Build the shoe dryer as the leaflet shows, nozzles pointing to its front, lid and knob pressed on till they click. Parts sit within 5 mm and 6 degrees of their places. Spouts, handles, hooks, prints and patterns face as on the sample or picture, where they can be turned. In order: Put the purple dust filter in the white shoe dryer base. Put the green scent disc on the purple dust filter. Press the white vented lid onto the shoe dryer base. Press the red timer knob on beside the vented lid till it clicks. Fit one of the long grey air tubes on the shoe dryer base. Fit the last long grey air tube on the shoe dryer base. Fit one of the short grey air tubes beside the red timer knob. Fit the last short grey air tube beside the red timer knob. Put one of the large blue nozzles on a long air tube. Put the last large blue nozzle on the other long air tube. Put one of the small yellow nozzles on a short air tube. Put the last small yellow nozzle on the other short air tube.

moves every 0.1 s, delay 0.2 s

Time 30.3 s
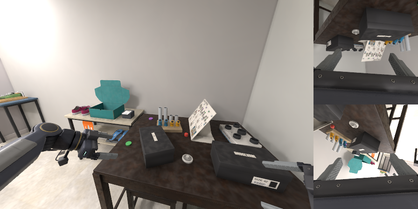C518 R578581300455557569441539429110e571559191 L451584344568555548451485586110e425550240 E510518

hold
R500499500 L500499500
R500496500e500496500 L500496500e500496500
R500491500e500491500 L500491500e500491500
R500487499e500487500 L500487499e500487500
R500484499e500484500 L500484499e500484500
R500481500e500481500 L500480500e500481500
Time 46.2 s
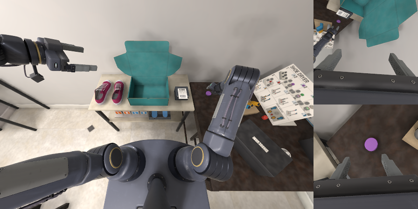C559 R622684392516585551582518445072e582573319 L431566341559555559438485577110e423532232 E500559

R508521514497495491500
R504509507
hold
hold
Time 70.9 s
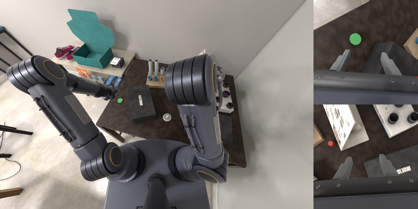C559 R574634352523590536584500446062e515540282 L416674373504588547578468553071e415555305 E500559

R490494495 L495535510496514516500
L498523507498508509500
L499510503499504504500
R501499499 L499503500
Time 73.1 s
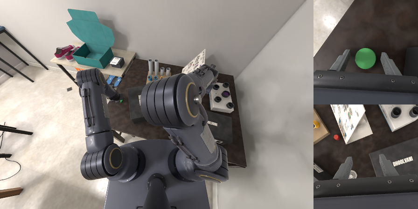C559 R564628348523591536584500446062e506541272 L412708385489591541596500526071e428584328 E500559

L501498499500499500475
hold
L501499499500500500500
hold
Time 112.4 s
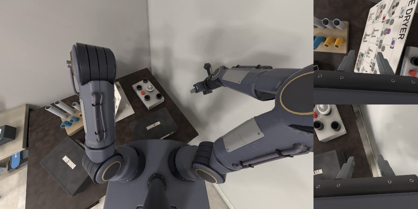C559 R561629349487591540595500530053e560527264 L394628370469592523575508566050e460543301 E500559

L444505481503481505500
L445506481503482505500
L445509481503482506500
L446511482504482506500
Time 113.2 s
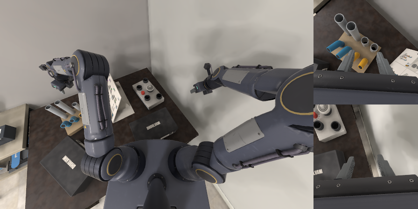C559 R561629349487591540595500530053e560527263 L347635355448585508528508596050e445557316 E500559

L457531486506485507500
L465533489505487506500
L477530493503492504500
L487523496
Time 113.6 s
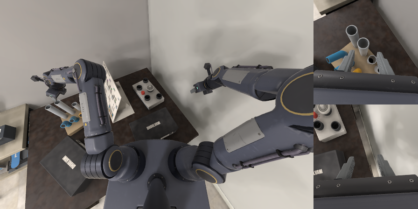C559 R561629349487591540595500530053e561527263 L328647349439579502506502600050e434571324 E500559

L496512498
hold
hold
hold
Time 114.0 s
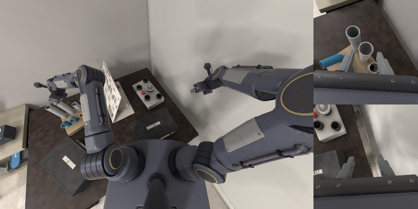C559 R561629349487591540595500530053e561527263 L323655348437578500501500600050e429580327 E500559

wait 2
L495507499501500500500
L489515500
L486521499
L487521499
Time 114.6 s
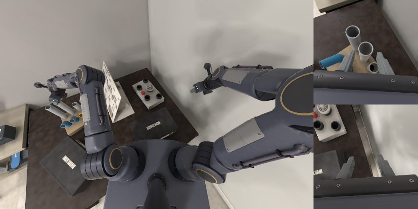C559 R561629349487591540595500530053e560527263 L322656348437578501501500600050e428580327 E500559

L490517499
L493512499
L497505499
L499500499
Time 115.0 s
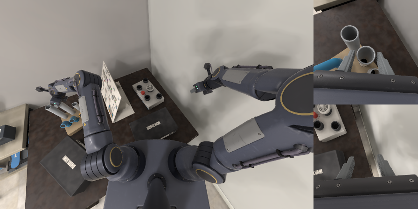C559 R561629349487591540595500530053e561527263 L316665348437578500501500600050e422587327 E500559

hold
L501499499500500500460
L501499499500500500460
L501499499500500500460
hold
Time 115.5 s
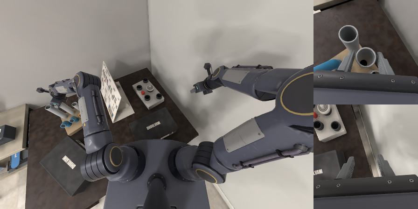C559 R561629349487591540595500530053e561527263 L315667348437578501501500600050e420589327 E500559

L501499499500500500460
L501499499500500500490
L501499499500500500490
L500499499500500500490
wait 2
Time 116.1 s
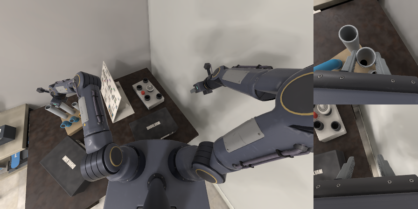C559 R561629349487591540595500530053e561527263 L315667348437578501501500600039e420589327 E500559

L501499499
hold
hold
hold
hold
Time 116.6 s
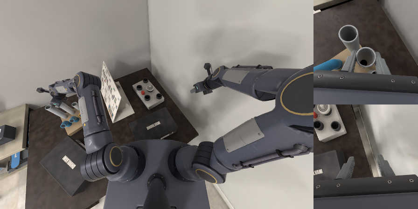C559 R561629349487591540595500530053e561527263 L315667348437578500501500600039e420589327 E500559

L500490499
L500480499
L501473499
L501471499e506487498
L502464500e507484497
L503457500e508480495
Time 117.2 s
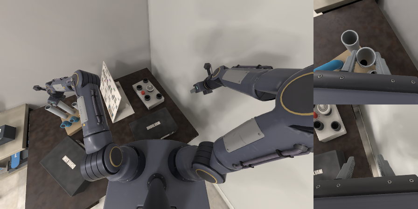C559 R561629349487591540595500530053e561527263 L315660348437578500501500600039e421585326 E500559

L506450501e510476493
L509446503500501500500e512475492
L514443507500503500500
L518446509500506500500
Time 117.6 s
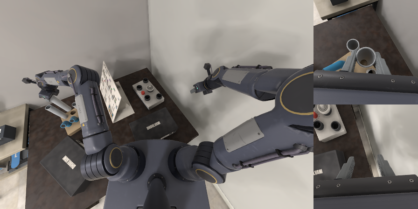C559 R561629349487591540595500530053e561527263 L316644349437578501501500600039e424577324 E500559

L523446513500508501500
L527450515500510500500
L532455518500511500500
L535458519501512500500
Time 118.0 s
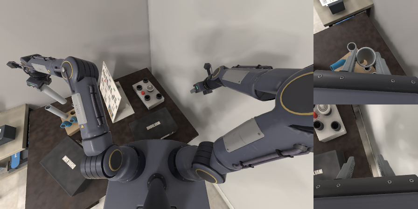C559 R561629349487591540595500530053e561527263 L323621353437578505509500600039e431564319 E500559

L540463522501514500500e525478485
L543468523500515500500
L545472525500515500500
L546476525500515500500
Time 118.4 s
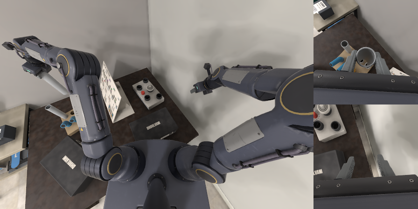C559 R561629349487591540595500530053e560527263 L336605360439578515524499597039e441552312 E500559

L548480526500516500500
L550484527500517500500
L551488528500517500500
L552491529500517500500e517495492
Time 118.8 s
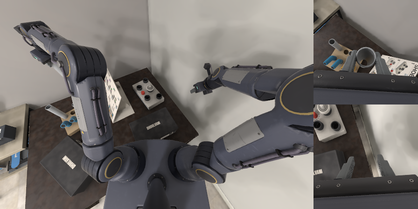C559 R561629349487591540595500530053e560527263 L358593373445578530548500588039e450545305 E500559

L552494528500517500500
L553497529500517500500
L552500528500517500500
L552502528500517500500
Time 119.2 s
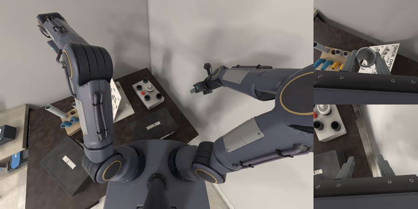C559 R561629349487591540595500530053e560527263 L380589385454578543568500573039e457542300 E500559

L553504528501518500500
L553507527501517500500
L552509526500517499500e508505505
L551511526500517499500
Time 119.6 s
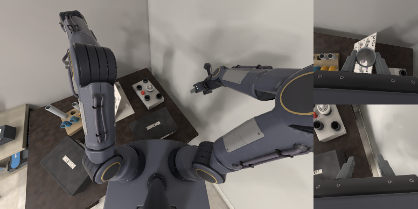C559 R561629349487591540595500530053e560527263 L401590397466578553584500554039e461542298 E500559

L551514527500517500500
L550516525500517500500
L551519525500517500500
L548521524501516500500
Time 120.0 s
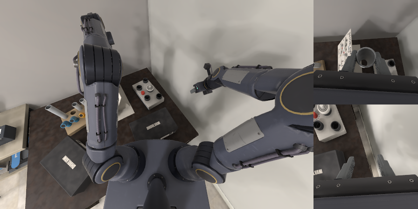C559 R561629349487591540595500530053e560527263 L423595409480578559595500532039e464544301 E500559

L548524524501517500500
L547526523500517499500e502519519
L543529521500516499500e502522521
L542533520500516500500
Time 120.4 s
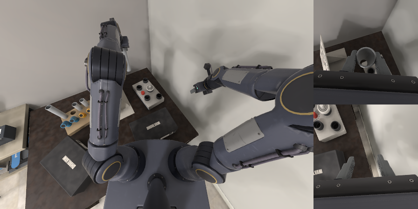C559 R561629349487591540595500530053e560527263 L445605420495578563600501507039e465549307 E500559

L539536518501515500500
L536541516500515500500
L527544513500512500500
L520545509500509500500
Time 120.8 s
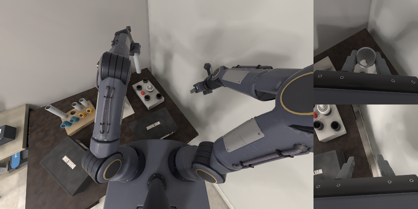C559 R561629349487591540595500530053e560527263 L463619429510578562599500484039e466559316 E500559

L512537505501505499500
L505525501
L500513499
hold
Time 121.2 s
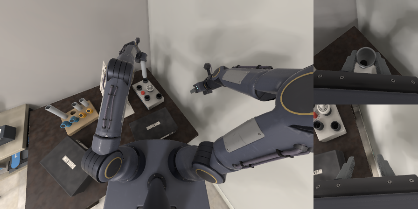C559 R561629349487591540595500530053e560527263 L472637434518578560596500471039e465569322 E500559

hold
hold
hold
hold
L499498498
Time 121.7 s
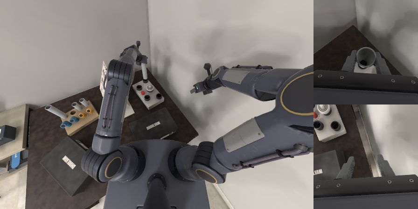C559 R561629349487591540595500530053e560527263 L473641434518577561596500471039e464571323 E500559

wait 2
L499499499
hold
L499500499
L500505499500501500500
L499510500
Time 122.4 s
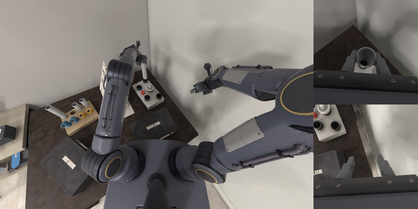C559 R561629349487591540595500530053e560527263 L472640434518577561596500471039e464570323 E500559

L499513500
L499512499500500500500
L499511498
L499511498
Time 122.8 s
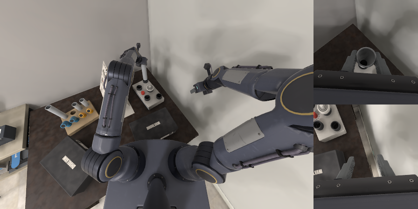C559 R561629349487591540595500530053e560527263 L472645434519578560595500470039e464572324 E500559

L500513499
L500516500
L499517500e504512504
L499515499500500500500e503511504
